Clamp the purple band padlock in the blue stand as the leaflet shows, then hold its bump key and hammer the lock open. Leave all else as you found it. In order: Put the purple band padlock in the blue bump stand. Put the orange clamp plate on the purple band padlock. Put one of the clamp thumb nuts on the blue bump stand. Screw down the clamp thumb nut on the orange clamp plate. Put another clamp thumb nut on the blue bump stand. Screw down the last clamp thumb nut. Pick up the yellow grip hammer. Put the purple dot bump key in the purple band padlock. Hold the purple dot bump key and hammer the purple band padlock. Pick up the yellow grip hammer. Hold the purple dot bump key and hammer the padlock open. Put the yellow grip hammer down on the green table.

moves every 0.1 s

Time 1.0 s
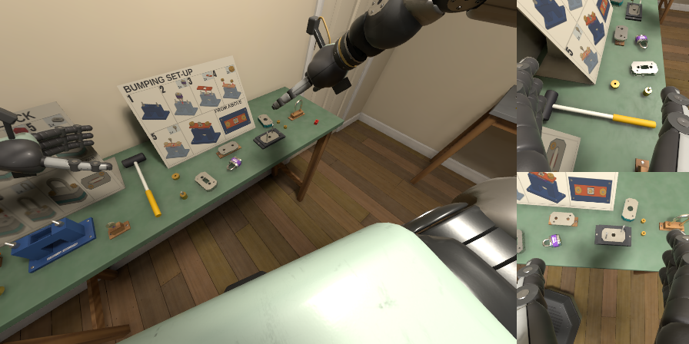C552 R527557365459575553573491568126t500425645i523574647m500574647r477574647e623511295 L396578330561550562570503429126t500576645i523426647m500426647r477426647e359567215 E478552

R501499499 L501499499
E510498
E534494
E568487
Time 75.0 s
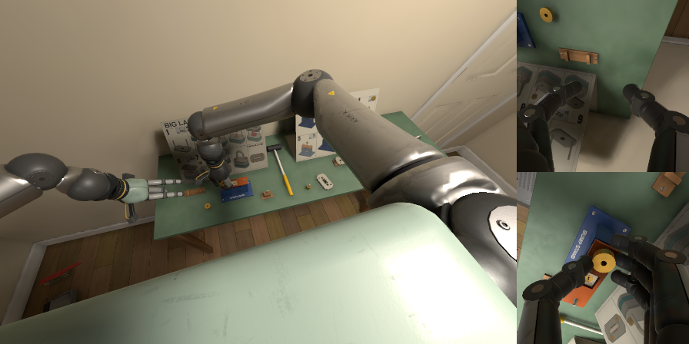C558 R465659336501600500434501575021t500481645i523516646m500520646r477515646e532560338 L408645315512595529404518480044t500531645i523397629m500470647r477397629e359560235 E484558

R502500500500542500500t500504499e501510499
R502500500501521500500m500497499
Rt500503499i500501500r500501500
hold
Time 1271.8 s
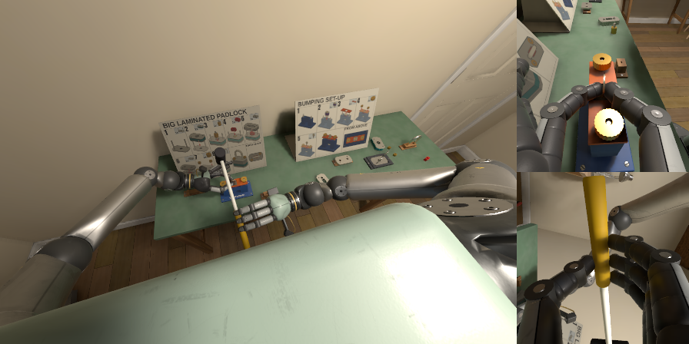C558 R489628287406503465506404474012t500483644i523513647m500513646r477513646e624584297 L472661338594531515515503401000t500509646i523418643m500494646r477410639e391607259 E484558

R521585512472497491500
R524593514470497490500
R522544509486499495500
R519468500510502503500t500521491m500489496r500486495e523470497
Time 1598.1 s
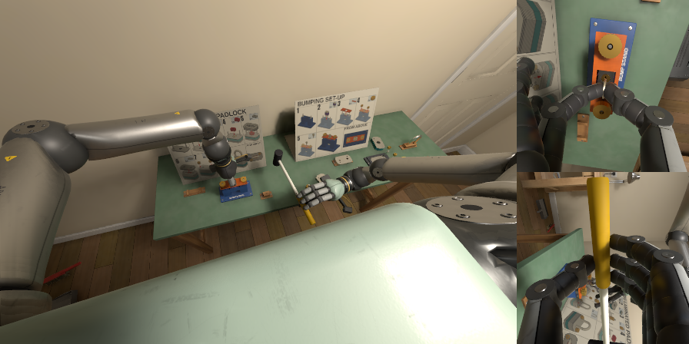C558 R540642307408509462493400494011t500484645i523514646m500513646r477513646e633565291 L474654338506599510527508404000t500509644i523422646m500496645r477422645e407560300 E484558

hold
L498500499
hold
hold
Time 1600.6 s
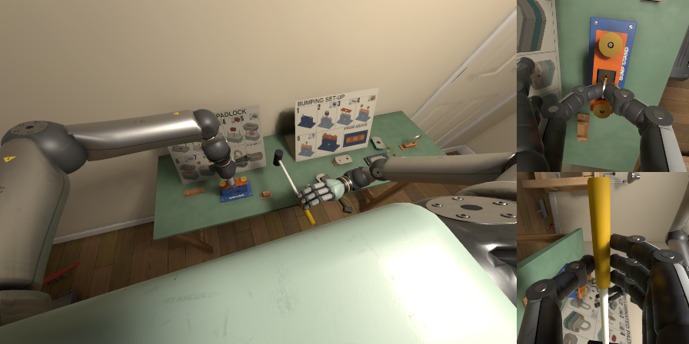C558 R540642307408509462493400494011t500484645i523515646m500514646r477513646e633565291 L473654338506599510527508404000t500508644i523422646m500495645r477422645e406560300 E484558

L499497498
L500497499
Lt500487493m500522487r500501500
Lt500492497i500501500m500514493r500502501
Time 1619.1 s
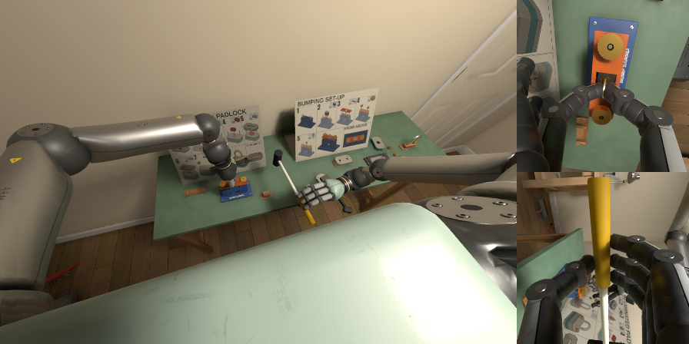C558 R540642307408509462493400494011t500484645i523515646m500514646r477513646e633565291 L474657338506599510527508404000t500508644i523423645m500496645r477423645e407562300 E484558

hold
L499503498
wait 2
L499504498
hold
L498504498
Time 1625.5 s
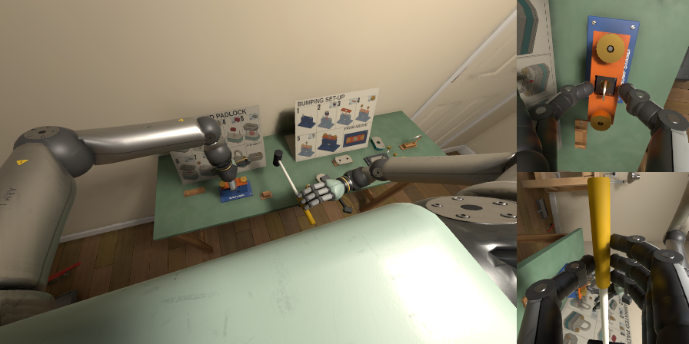C558 R540642307408509462493400494011t500484645i523515646m500514646r477513646e633565291 L474660338506599510527508404025t500526646i523401633m500482646r477398630e408563300 E484558

Li500496496
Lt500494499i500496496
Lt500495499
Li500496496
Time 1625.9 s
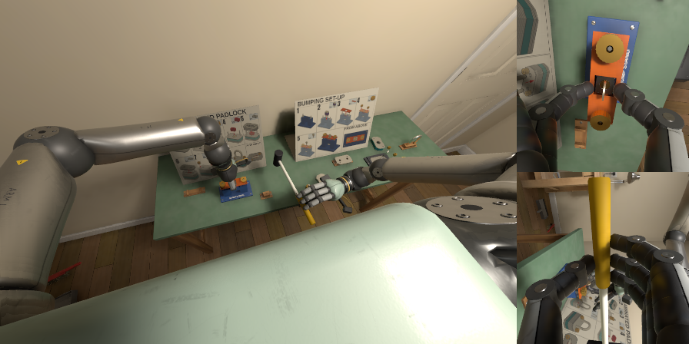C558 R540642307408509462493400494011t500484645i523515646m500514646r477513646e633565291 L474660338506599510527508404020t500520645i523401632m500482646r477397629e408563300 E484558

L499500499501500498500t500497499
L498499498502500494500
L498499498503500490500
L497498498504500487500t500500501i500496496
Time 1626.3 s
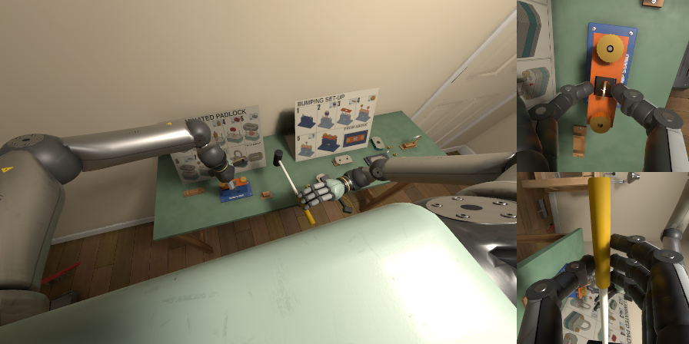C558 R540642307408509462493400494011t500484645i523515646m500514646r477513646e633565291 L474660338517598513528508404018t500519644i523401633m500482646r477397629e401565296 E484558

L497497497504500485500t500501500
L497497497505500483500
L497498498505501481500t500501500i500496496e466512469
L497498498506500481500
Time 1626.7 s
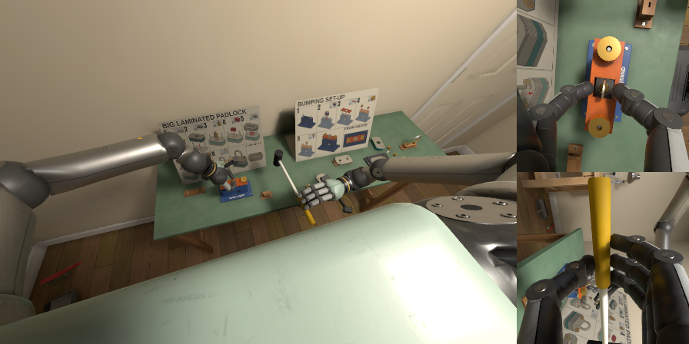C558 R540642307408509462493400494011t500484645i523515646m500514646r477513646e633565291 L473659338541589519529507405019t500519645i523402633m500482646r477397629e387570285 E484558

L497498498506500481500
L497499497505500481500i500496496
L497500498505500481500
L497502498506500481500
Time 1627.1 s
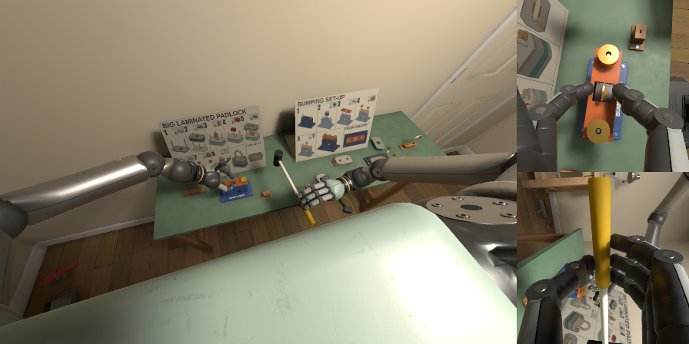C558 R541642307408509462493400494011t500484645i523515646m500514646r477513646e633565291 L473658338563573525531506405019t500519645i523402633m500482646r477397629e378577271 E484558

L496504498506500481500
L496503498506500481500i500496496
L498503498505500482500e498516484
L499504498504500484500
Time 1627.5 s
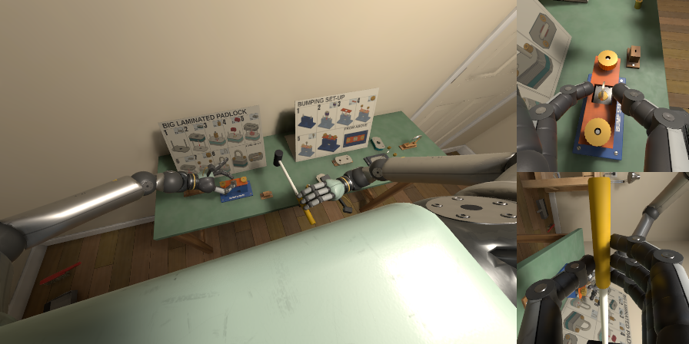C558 R541642307408509462493400494011t500484645i523515646m500514646r477513646e634565292 L473660337580552530532505406019t500519645i523402633m500482646r477397629e375584262 E484558

L498503498504500486500
L498502498504500489500i500496496
L499501498503500491500
L499501498502500492500
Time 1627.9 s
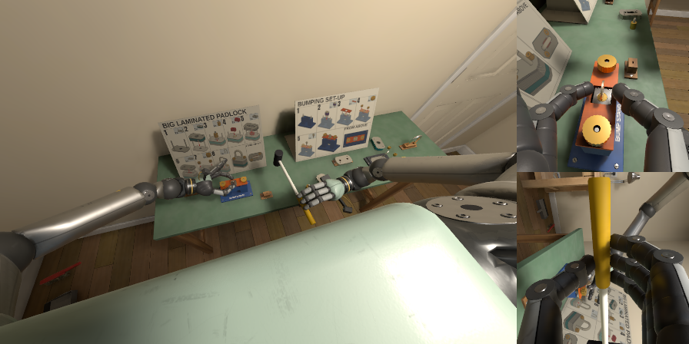C558 R541642307408509462493400494011t500484645i523515646m500514646r477513646e634565291 L473660337587537532533504406019t500519645i523402634m500482646r477397629e376590258 E484558

L499500499502500495500
L500500498501500498500i500496496
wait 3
Lt500497500i500495495m500502500
Lt500498499m500503499
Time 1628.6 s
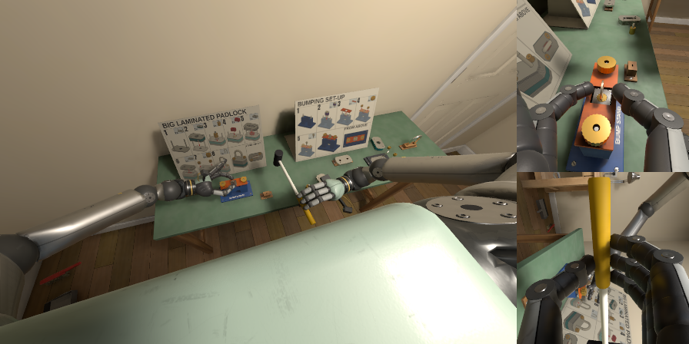C558 R541642307408509462493400494011t500484645i523515646m500514646r477513646e633565291 L473660337588534532533504406018t500519645i523403634m500483646r477397629e376591257 E484558

Lt500492497i500497497m500513496r500502502
Lt500498500i500495495m500501500r500501500
Lt500497499i500495496m500503499
Lt500492498i500498498m500510496r500503502
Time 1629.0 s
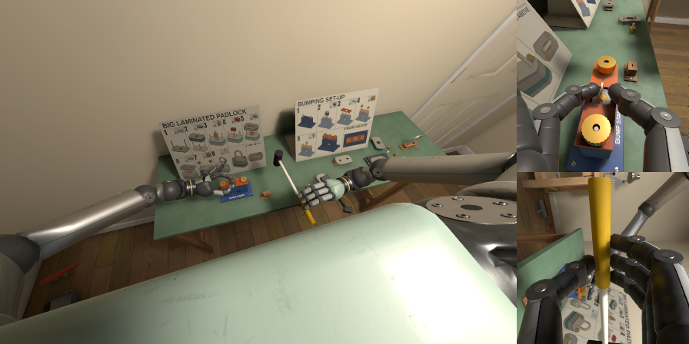C558 R541642307408509462493400494011t500484645i523515646m500514646r477513646e633565291 L473660337588534532533504406009t500515644i523402633m500488645r477400632e376591257 E484558

Lt500502501i500495496m500498501r500497497
Lt500498500i500498498m500503500r500497497
Lt500504502i500496496m500493503
Li500496496m500495502
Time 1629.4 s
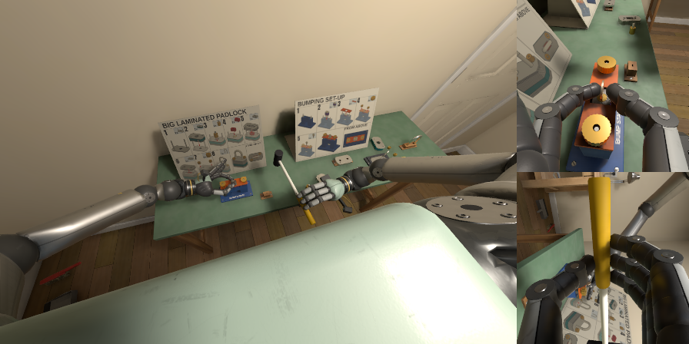C558 R541642307408509462493400494011t500484645i523515646m500514646r477513646e633565291 L473660337588534532533504406005t500513644i523402633m500490645r477403634e376591257 E484558

Li500496496
Li500496496
hold
L499500499500500501500
L498501500499500503500
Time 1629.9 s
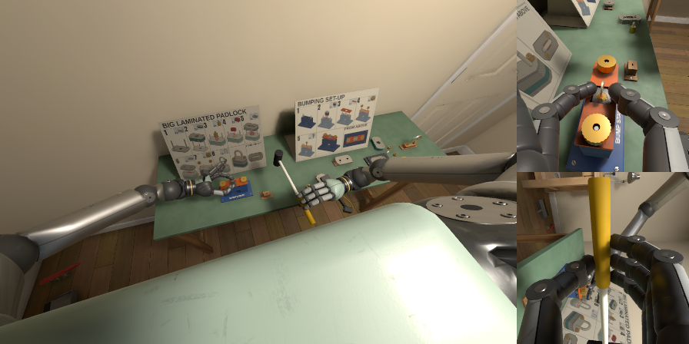C558 R541642307408509462493400494011t500484645i523515646m500514646r477513646e634565291 L472661337588535532533504406011t500515645i523402633m500486646r477404635e376591257 E484558

L497501500498500503500i500496496
hold
hold
hold
L500500498501499500500t500501500i500496496
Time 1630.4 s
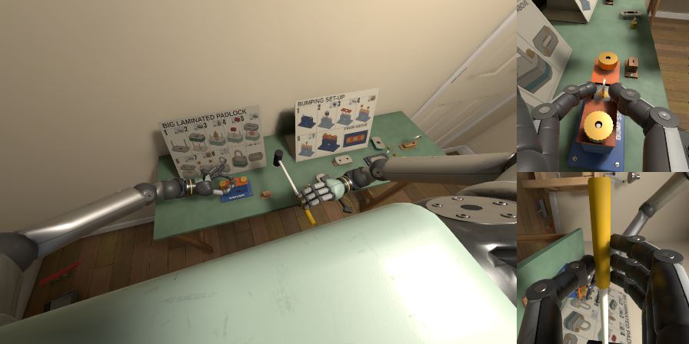C558 R541642307408509462493400494011t500484645i523515646m500514646r477513646e633565291 L472661337587537532533503406012t500515645i523402633m500486646r477404635e376590258 E484558

hold
L500500497
L500500498500500501500
Lt500501501i500496496
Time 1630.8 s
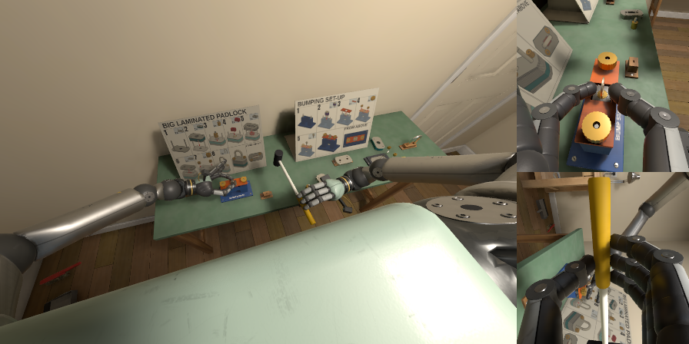C558 R541642307408509462493400494011t500484645i523515646m500514646r477513646e633565291 L472661337587537533534504406012t500515644i523403634m500486646r477404635e376591257 E484558

hold
Lt500500501i500495495m500501500r500494494
Lt500496500m500505500
Lt500495500
Lt500495500m500505500
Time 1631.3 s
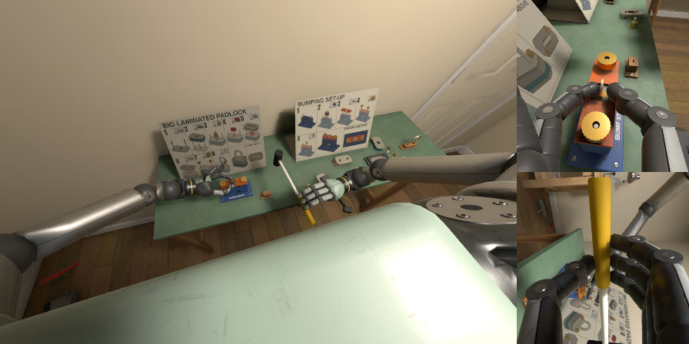C558 R541642307408509462493400494011t500484645i523515646m500514646r477513646e633565292 L472661337587538533534504406005t500513645i523402633m500490646r477402634e376591257 E484558

Lt500495500m500505500
Lt500495500m500505500
Lt500497500m500501500
Lt500495498i500496497m500509496r500496497
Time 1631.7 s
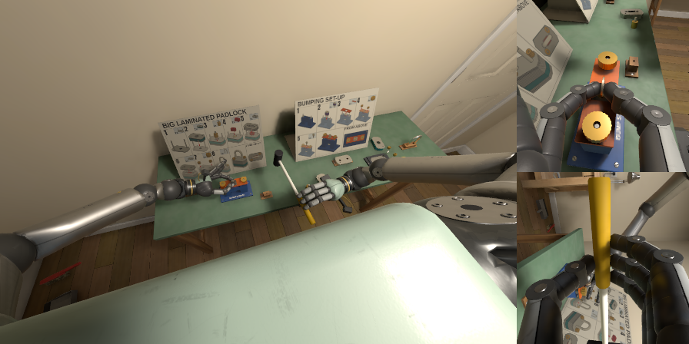C558 R541642307408509462493400494011t500484645i523515646m500514646r477513646e633565291 L472661337587538533534504406000t500509645i523402633m500492647r477402633e376591257 E484558

Lt500489493i500499499m500519489r500499499
Lt500482489i500503502m500529481r500502502
Lt500487493i500506505m500522488r500506505
Lt500486493i500506505m500523487r500506505
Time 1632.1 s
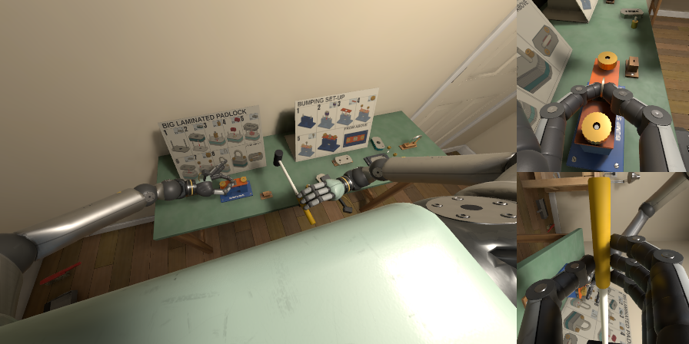C558 R540642307408509462493400494011t500484645i523515646m500514646r477513646e633565291 L472661337587538533534504406000t500507644i523404635m500494646r477404635e376591257 E484558

Lt500492496i500507505m500515492r500506505
R498499498 Lt500493497m500514494r500506504
R490499495501500501500 Lt500491495m500517491
R479500492501501503500 Lt500493496i500505503m500514493r500503502
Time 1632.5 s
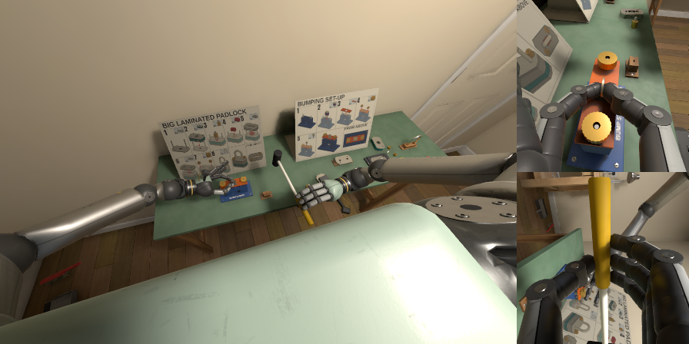C558 R538642306408508462494400493011t500484645i523515646m500514646r477513646e633565291 L472661337587538533534504406000t500508644i523411640m500493646r477411640e376591257 E484558

R469501488502501504500 Li500505503r500504502
R464501486502500505500 Lt500491496m500516492
R458501484502500506500e488521511 Lt500492497i500503502m500514494
R453501483503501506500e486524511 Lt500490495m500517491r500504502
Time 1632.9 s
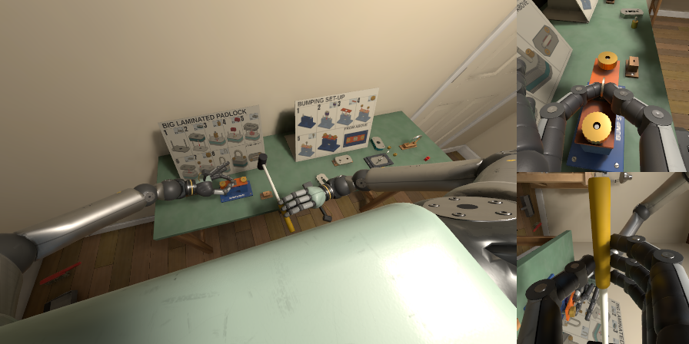C558 R521643300407502462502400491011t500484645i523515646m500514646r477513646e630573295 L472661337587538533534504406000t500508644i523416643m500493646r477415642e376591257 E484558

R453502483503501506500e484526510 Lt500491496i500502501m500515492r500505502
R455502483502501505500e482528509 Lt500492496i500500499m500514493r500505502
R459503486501501504500e483525508 Lt500491496i500500499m500515492r500504502
R463502488 Lt500489494i500501500m500519490r500503501
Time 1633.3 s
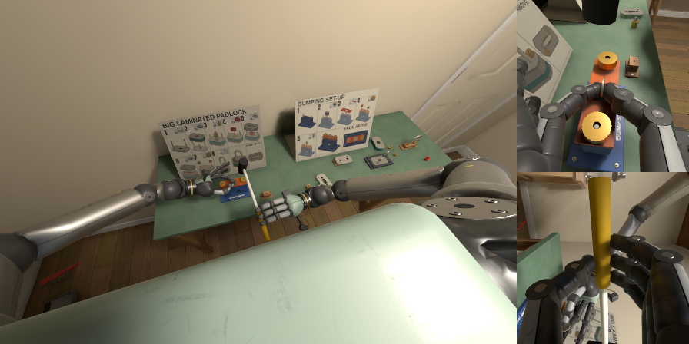C558 R502644294407496463509401490011t500484645i523515646m500514646r477513646e622584299 L472661337587538533534504406000t500508644i523417643m500493646r477421644e376591257 E484558

R469502491 Lt500491496i500505502m500515492r500503501
R474502492500500500500 Lt500489494m500518490
R480502493 Lt500487494i500504502m500522488
R485501495 Lt500485492m500525485r500499500
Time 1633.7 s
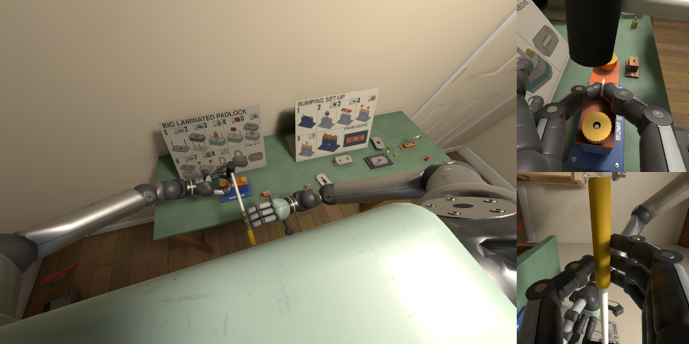C558 R492645291407495463509401490011t500484645i523515647m500514646r477513646e617591301 L472661337587538533534504406000t500508644i523422645m500494646r477423645e376591257 E484558

R492500497 Lt500483491m500527483
R497500498 Lt500481489m500530480
hold
R500499499t500521490i500487495m500488496
hold
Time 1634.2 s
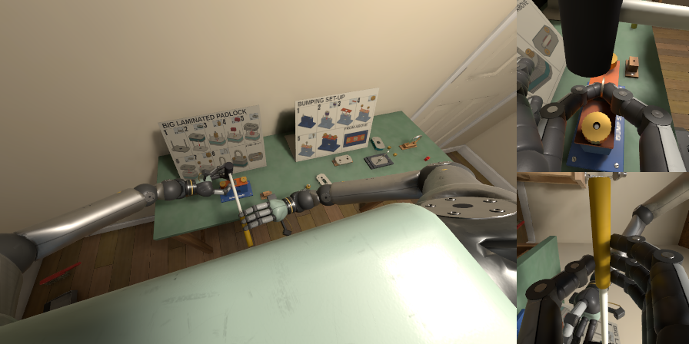C558 R490645291407495463509401490012t500484645i523515646m500514646r477513646e615593301 L472661337587538533534504406000t500507644i523422645m500494646r477422645e376591257 E484558

hold
R500499499
hold
R500499499
hold
R500499499
hold
R500499499 L499499499500504500500
L499499500500510500500
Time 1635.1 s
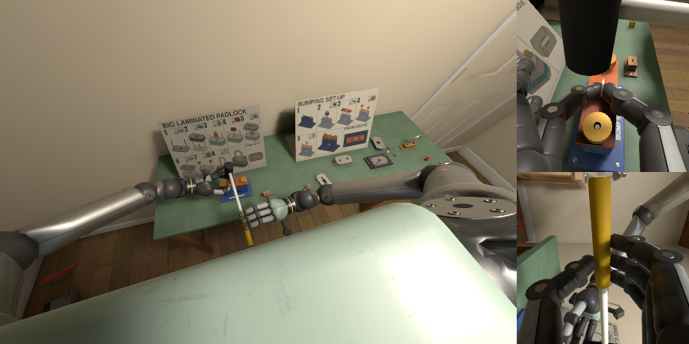C558 R490645291407495463509401490012t500484645i523515646m500514646r477513646e616592301 L472661337588538529530504405000t500507643i523422645m500494646r477422645e376590258 E484558

L498499500500510500500
L499498500500505500500t500483491m500528483r500501500
L499498499t500486493i500501500m500523487
Lt500488494m500522488
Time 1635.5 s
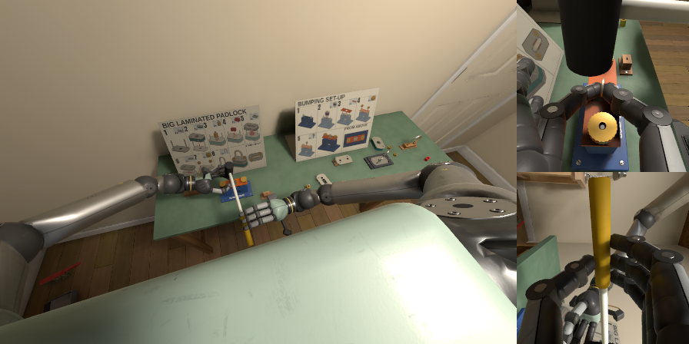C558 R490645291407495463509401490012t500484645i523515646m500514646r477513646e616592301 L472661337590538523523504403000t500507644i523423645m500494646r477423645e378589262 E484558

Lt500490495m500517491
R504498497500500502500 Lt500487494m500522488
R511496494499499504500 Lt500485492i500499500m500525485
R512495494499498504500 Lt500482491m500528483
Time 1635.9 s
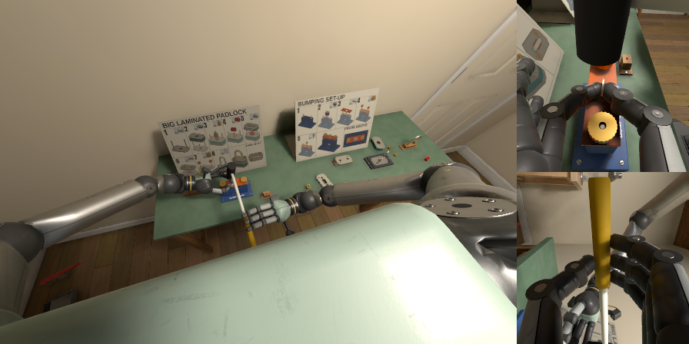C558 R494644290408492463512401492012t500484645i523515646m500514646r477513646e617592300 L472661337590538523523504403000t500507644i523423645m500494646r477423645e378589262 E484558

R506497496500499503500 Lt500485492m500525485
Lt500486493i500501500m500523487
Lt500492496m500515493r500501501
Lm500514493
Lr500499500
